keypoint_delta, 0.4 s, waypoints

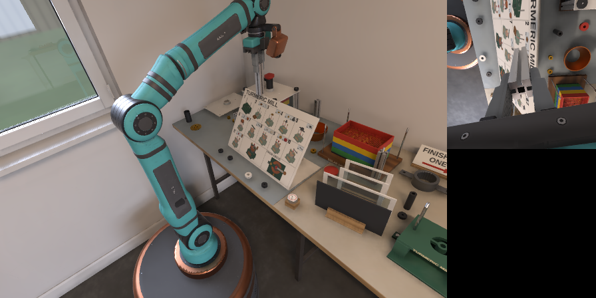R 86 350 955, 0 100 1, 70 0 72, 24. Base. Camera 754, -9 60 79, 99 15 0

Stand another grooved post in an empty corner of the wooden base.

R668495431501501506500501489 B500500500
